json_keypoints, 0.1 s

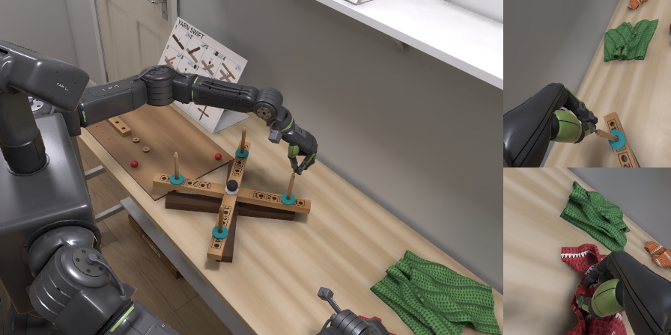R 604 -397 28, -1 -1 -100, 100 3 -1, 6, tips 15 31 124, 16 61 126, 6 44 68, -10 42 60, -21 40 54. L 659 37 219, 1 -3 -100, -88 48 -2, 0, tips 14 -41 125, 23 -48 125, 7 -50 126, -10 -40 64, -22 -39 58. Base. Camera 74 -659 1023, 39 63 -67, 89 -45 9
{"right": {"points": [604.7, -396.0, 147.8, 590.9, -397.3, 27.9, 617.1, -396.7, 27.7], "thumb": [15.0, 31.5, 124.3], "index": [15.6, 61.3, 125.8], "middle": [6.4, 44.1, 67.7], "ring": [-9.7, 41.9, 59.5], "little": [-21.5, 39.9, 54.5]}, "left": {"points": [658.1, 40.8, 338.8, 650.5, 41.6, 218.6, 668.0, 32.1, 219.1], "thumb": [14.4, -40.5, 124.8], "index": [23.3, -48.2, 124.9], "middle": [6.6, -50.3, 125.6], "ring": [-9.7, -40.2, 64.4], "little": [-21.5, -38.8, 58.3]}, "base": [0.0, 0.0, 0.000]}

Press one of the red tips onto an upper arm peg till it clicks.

{"right": {"points": [605.0, -395.8, 161.0, 594.3, -397.1, 41.1, 614.3, -396.6, 40.9], "thumb": [15.2, 36.7, 123.1], "index": [16.1, 56.3, 124.6], "middle": [6.4, 44.2, 67.9], "ring": [-9.8, 41.9, 58.7], "little": [-21.2, 39.9, 54.6]}, "left": {"points": [658.4, 40.8, 338.6, 650.5, 41.8, 218.5, 668.5, 32.0, 218.9], "thumb": [15.2, -44.4, 123.8], "index": [23.9, -49.8, 125.0], "middle": [6.5, -49.2, 125.1], "ring": [-9.7, -40.3, 64.5], "little": [-21.2, -39.3, 57.9]}, "base": [0.0, -0.1, 0.000]}
